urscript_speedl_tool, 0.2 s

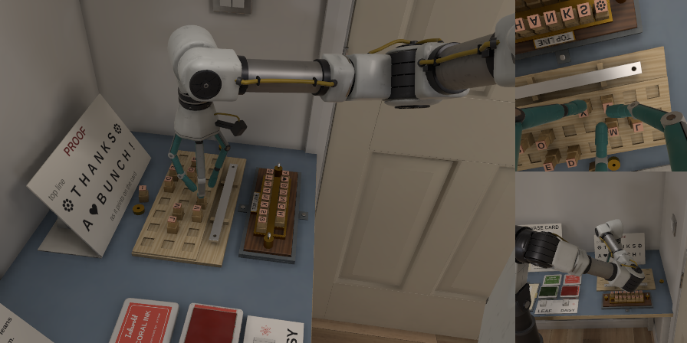R -89 597 656, 0 100 0, -75 0 -66, 23, tips 0 -27 200, 11 7 199, -11 7 199. Base. Camera 691, 3 64 77, 100 -5 0

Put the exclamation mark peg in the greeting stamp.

speedl(in_tool([-0.248, 0.094, 0.003, 0.00, 0.04, -1.67]), a=5)
rq_move(222)
set_thumb([0.000, 0.000, 0.000])
set_index([0.000, 0.000, 0.000])
set_middle([0.000, 0.000, 0.000])
set_base([0.000, 0.000, 0.00])
